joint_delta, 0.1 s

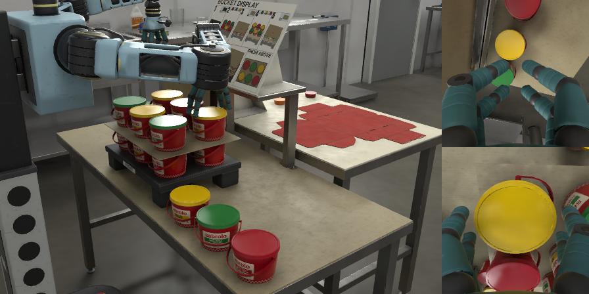R joints 81 40 -79 104 -96 96 60, 465 -136 259, 0 0 -100, -100 -3 0, 110, tips 19 -63 132, 19 64 132, -19 63 133, -19 -62 133. L joints 104 49 -96 59 95 -98 26, 570 402 350, 0 0 -100, -96 -28 0, 15, tips 19 15 131, 19 -16 131, -19 -15 131, -19 16 131. Torso joints 712. Base. Camera -302 -1279 675, 54 76 -37, 81 -58 -1

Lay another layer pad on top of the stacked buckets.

R516571523523528523414501t500499499i500501499m500502499r500498499 L500499500500500500500501t499500500i500500500m500500500r500500500 B500500500
